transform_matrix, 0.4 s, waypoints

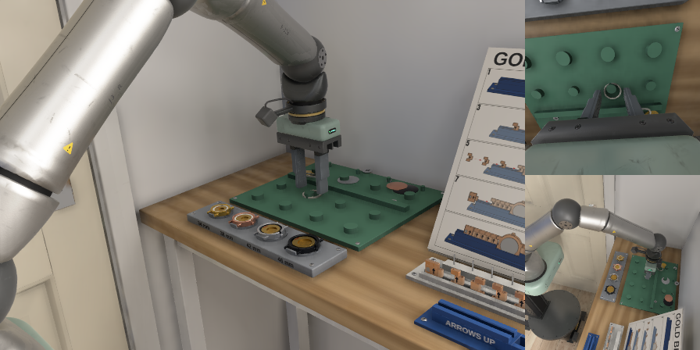R 642 113 22, 0 0 -100, 0 100 0, 41. Camera -36 -548 404, 61 71 -35, 73 -67 -9
matrix: -1.000 0.002 0.003 0.642 0.002 1.000 -0.004 0.113 -0.003 -0.004 -1.000 0.022; gripper: 0.041

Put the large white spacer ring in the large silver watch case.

matrix: -1.000 0.002 0.001 0.642 0.002 1.000 0.002 0.113 -0.001 0.002 -1.000 0.016
